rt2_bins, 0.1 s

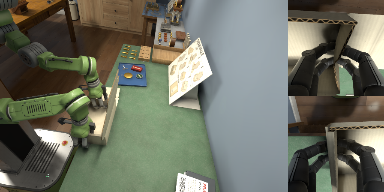R 496 -115 839, 0 -1 -100, -2 100 -1, 8, tips 18 -14 143, 18 10 142, -18 10 142, -18 -14 144. L 510 96 844, 20 1 -98, -6 100 0, 0, tips 18 5 145, 18 -7 145, -18 -6 144, -18 6 145. Base. Camera 716 -446 1495, 1 71 -70, 99 10 12

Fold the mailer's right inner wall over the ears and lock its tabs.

0 128 128 129 127 128 128 251 128 131 127 128 121 126 128 121 126 128 136 125 128 128 128 128 128 128 255 128 128 128 128 128 128 128 128 128 128 128 128 128 128 128
